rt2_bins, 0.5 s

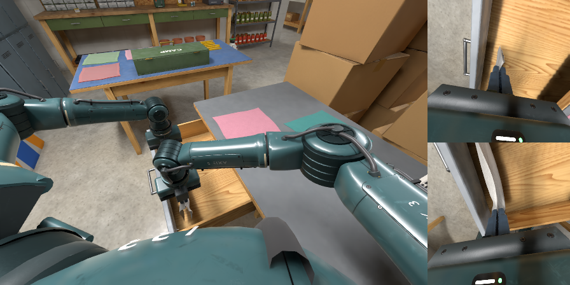R 294 189 792, 1 0 -100, 66 -75 0, 2. L 436 315 794, -1 0 -100, 67 -75 -1, 2. Base. Head 18 46. Camera 106 25 1281, 66 22 -72, 31 -95 0

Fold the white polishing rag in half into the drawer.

0 129 127 116 128 128 126 251 129 126 116 128 128 127 252 128 128 128 128 128
